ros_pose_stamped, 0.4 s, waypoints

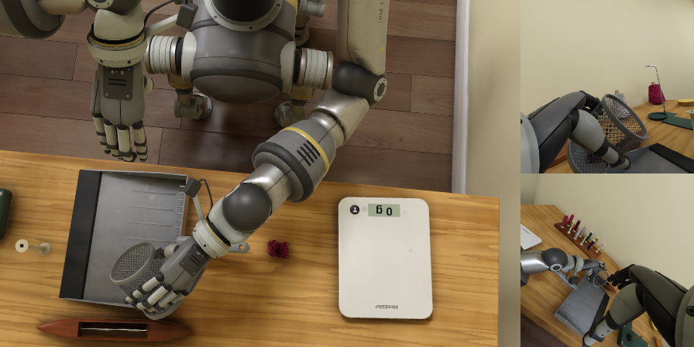R 523 -70 331, 0 0 -100, 100 0 0, 81, tips 13 -10 103, 18 89 104, 3 90 105, -11 90 102, -24 88 86. L 730 -79 141, 27 -71 -65, -81 20 -55, 78, tips 13 6 104, 18 -87 105, 3 -82 105, -10 -82 102, -23 -81 89. Camera 714 98 1022, -19 -1 -98, -9 100 1
right_pose: {position: {x: 0.5234, y: -0.0703, z: 0.3308}, orientation: {x: -0.708, y: -0.706, z: 0.000, w: 0.000}}
right_gripper: {position: 0.0806}
right_thumb: {thumb_x: 0.0125, thumb_y: -0.0103, thumb_z: 0.1033}
right_index: {index_x: 0.0178, index_y: 0.0890, index_z: 0.1043}
right_middle: {middle_x: 0.0033, middle_y: 0.0896, middle_z: 0.1053}
right_ring: {ring_x: -0.0106, ring_y: 0.0899, ring_z: 0.1022}
right_little: {little_x: -0.0237, little_y: 0.0878, little_z: 0.0858}
left_pose: {position: {x: 0.7302, y: -0.0789, z: 0.1412}, orientation: {x: 0.482, y: -0.771, z: 0.409, w: 0.082}}
left_gripper: {position: 0.0780}
left_thumb: {thumb_x: 0.0126, thumb_y: 0.0062, thumb_z: 0.1043}
left_index: {index_x: 0.0175, index_y: -0.0867, index_z: 0.1051}
left_middle: {middle_x: 0.0032, middle_y: -0.0820, middle_z: 0.1051}
left_ring: {ring_x: -0.0102, ring_y: -0.0816, ring_z: 0.1022}
left_little: {little_x: -0.0229, little_y: -0.0807, little_z: 0.0895}

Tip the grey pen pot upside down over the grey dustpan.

right_pose: {position: {x: 0.5231, y: -0.0701, z: 0.3308}, orientation: {x: -0.708, y: -0.706, z: 0.000, w: 0.000}}
left_pose: {position: {x: 0.7310, y: -0.0807, z: 0.1406}, orientation: {x: 0.478, y: -0.775, z: 0.408, w: 0.071}}
left_gripper: {position: 0.0628}
left_thumb: {thumb_x: 0.0116, thumb_y: -0.0122, thumb_z: 0.1064}
left_index: {index_x: 0.0176, index_y: -0.0789, index_z: 0.1075}
left_middle: {middle_x: 0.0033, middle_y: -0.0759, middle_z: 0.1051}
left_ring: {ring_x: -0.0105, ring_y: -0.0776, ring_z: 0.1030}
left_little: {little_x: -0.0232, little_y: -0.0817, little_z: 0.0895}
